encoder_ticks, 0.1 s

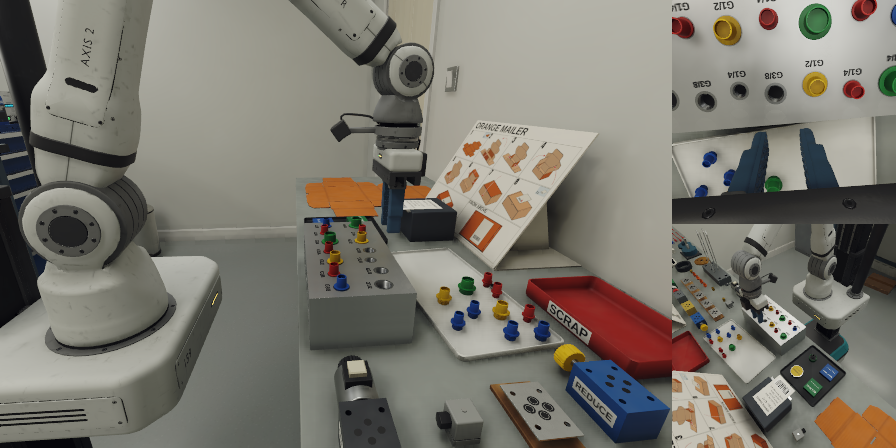R joints -8 11 117 0 52 6, 485 60 928, -1 0 -100, -3 100 0, 27. Torso joints 395. Base. Camera 350 -456 1114, 8 94 -34, 100 -8 1
1958,2177,3375,2051,2644,2117,27,395,0,0,2048

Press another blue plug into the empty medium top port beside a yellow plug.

2005,2225,3314,2048,2656,2072,27,395,0,0,2048
